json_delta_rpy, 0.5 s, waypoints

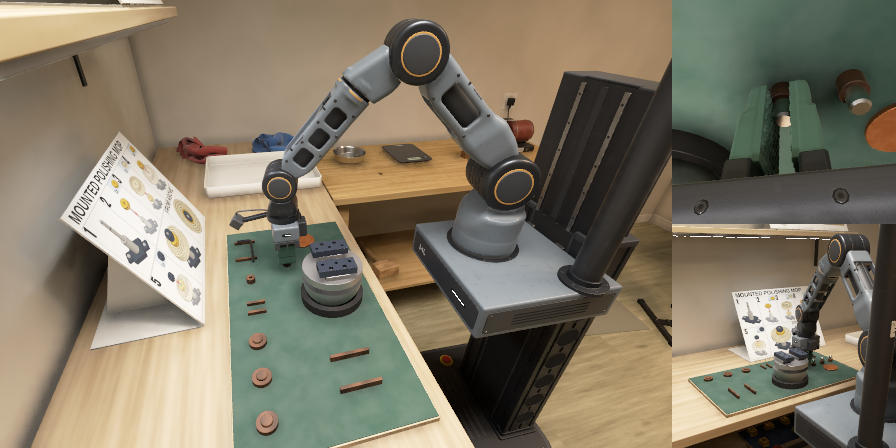R 507 -77 39, -1 0 -100, 2 -100 0, 12. Base. Camera 552 580 526, -20 -83 -52, -97 22 2

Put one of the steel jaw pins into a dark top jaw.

{"arm": {"position": {"x": -6.1, "y": 17.2, "z": 86.6}, "grip": 0.07}, "base": {"forward": 0.1, "left": 0.0, "turn_left": 0.0}}
